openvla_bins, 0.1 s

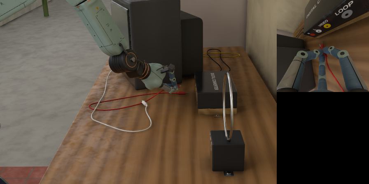R 126 -23 1487, 69 31 65, -39 92 -1, 4, tips 0 -7 144, 11 3 146, -11 3 146. Base. Camera 569, -6 -93 -35

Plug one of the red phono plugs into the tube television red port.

126 124 127 129 126 129 0 128 128 128 128 128 128 128 128 128 128 128 128
